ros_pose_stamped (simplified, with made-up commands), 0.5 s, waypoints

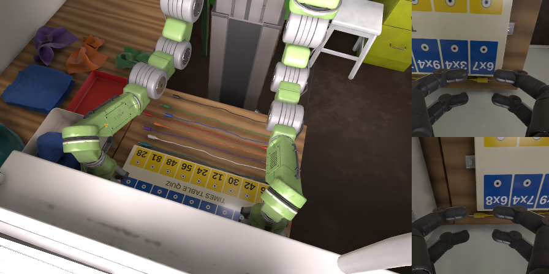R 647 -265 111, 7 0 -100, 1 100 0, 31, tips 18 -24 131, 18 23 131, -18 23 131, -18 -23 131. L 649 219 110, 7 0 -100, 0 100 0, 31, tips 18 23 131, 18 -24 130, -18 -24 130, -18 24 130. Base. Camera 845 95 942, -47 -12 -88, -29 96 2
right_pose: {position: {x: 0.6469, y: -0.2651, z: 0.1107}, orientation: {x: 0.003, y: 0.999, z: -0.001, w: 0.034}}
right_gripper: {position: 0.0310}
right_thumb: {thumb_x: 0.0184, thumb_y: -0.0237, thumb_z: 0.1307}
right_index: {index_x: 0.0184, index_y: 0.0233, index_z: 0.1306}
right_middle: {middle_x: -0.0184, middle_y: 0.0233, middle_z: 0.1306}
right_ring: {ring_x: -0.0184, ring_y: -0.0233, ring_z: 0.1306}
left_pose: {position: {x: 0.6491, y: 0.2193, z: 0.1101}, orientation: {x: 0.002, y: 0.999, z: 0.001, w: 0.035}}
left_gripper: {position: 0.0312}
left_thumb: {thumb_x: 0.0184, thumb_y: 0.0235, thumb_z: 0.1309}
left_index: {index_x: 0.0184, index_y: -0.0237, index_z: 0.1304}
left_middle: {middle_x: -0.0184, middle_y: -0.0237, middle_z: 0.1304}
left_ring: {ring_x: -0.0184, ring_y: 0.0237, ring_z: 0.1304}
base: {forward: 0.0000, left: 0.0000, turn_left: 0.000}

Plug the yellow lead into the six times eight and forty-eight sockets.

right_pose: {position: {x: 0.7218, y: -0.2701, z: 0.0499}, orientation: {x: 0.010, y: 0.986, z: -0.001, w: 0.169}}
right_gripper: {position: 0.0306}
right_thumb: {thumb_x: 0.0184, thumb_y: -0.0236, thumb_z: 0.1307}
right_index: {index_x: 0.0184, index_y: 0.0239, index_z: 0.1304}
right_middle: {middle_x: -0.0184, middle_y: 0.0239, middle_z: 0.1304}
right_ring: {ring_x: -0.0184, ring_y: -0.0238, ring_z: 0.1304}
left_pose: {position: {x: 0.7296, y: 0.2254, z: 0.0542}, orientation: {x: 0.010, y: 0.985, z: -0.002, w: 0.174}}
left_gripper: {position: 0.0311}
left_thumb: {thumb_x: 0.0184, thumb_y: 0.0236, thumb_z: 0.1311}
left_index: {index_x: 0.0184, index_y: -0.0234, index_z: 0.1306}
left_middle: {middle_x: -0.0184, middle_y: -0.0234, middle_z: 0.1306}
left_ring: {ring_x: -0.0184, ring_y: 0.0234, ring_z: 0.1306}
